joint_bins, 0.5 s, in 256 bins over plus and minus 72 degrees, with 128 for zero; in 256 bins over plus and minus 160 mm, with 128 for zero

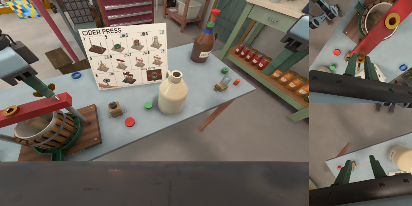R joints 147 64 -94 108 108 -105 28, 452 -347 1050, 0 0 -100, -30 95 0, 46. L joints -12 116 61 124 114 -92 17, 397 305 1020, 1 0 -100, 62 79 0, 20. Torso joints 361. Base. Head 0 56. Camera 201 0 1250, 56 0 -83, 0 -100 0

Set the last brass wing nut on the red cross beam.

128 128 128 128 128 128 128 107 126 128 126 129 126 131 129 0 128 128 128 128 128 128
